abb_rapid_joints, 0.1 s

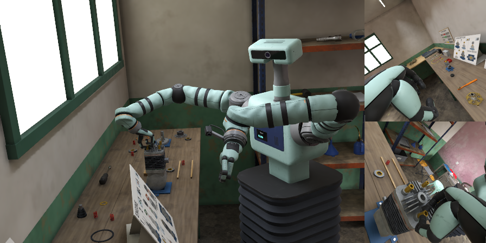R joints 83 75 -91 67 -125 148 -45, 415 -466 221, 0 0 -100, -99 13 0, 0, tips 15 30 90, 15 48 92, 6 37 53. L joints 123 83 -112 105 -149 95 -95, 549 403 413, 41 11 -91, -44 -85 -30, 13, tips 14 -21 91, 14 -57 91, 6 -36 62. Torso joints 329. Base. Camera 1076 1280 886, -42 -86 -28, -89 45 -7
T_ROB_R: MoveAbsJ [83.1,75.2,-91.2,67.3,-125.0,148.4,-45.3], vmax, fine, tool0;
T_ROB_R: g_MoveTo 0.0;
T_ROB_R: Set_thumb [14.9,29.9,90.2];
T_ROB_R: Set_index [15.3,47.8,92.1];
T_ROB_R: Set_middle [5.8,37.2,53.2];
T_ROB_L: MoveAbsJ [123.2,82.5,-112.3,104.5,-149.5,95.3,-95.1], vmax, fine, tool0;
T_ROB_L: g_MoveTo 12.6;
T_ROB_L: Set_thumb [14.2,-21.5,90.9];
T_ROB_L: Set_index [14.2,-57.2,91.5];
T_ROB_L: Set_middle [5.6,-36.1,62.1];
Set_torso [329.3];
Set_base [0.0,0.0,0.0];

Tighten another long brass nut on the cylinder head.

T_ROB_R: MoveAbsJ [82.0,75.1,-89.8,65.8,-123.8,148.8,-42.4], vmax, fine, tool0;
T_ROB_R: Set_thumb [17.1,47.8,78.5];
T_ROB_R: Set_index [20.0,28.7,78.1];
T_ROB_R: Set_middle [5.8,37.2,53.1];
T_ROB_L: MoveAbsJ [123.1,82.5,-112.3,104.4,-149.4,95.2,-95.2], vmax, fine, tool0;
T_ROB_L: g_MoveTo 12.9;
T_ROB_L: Set_thumb [14.1,-21.5,90.9];
T_ROB_L: Set_index [14.2,-57.6,91.6];
T_ROB_L: Set_middle [5.6,-36.4,61.8];
Set_base [0.0,0.1,0.0];
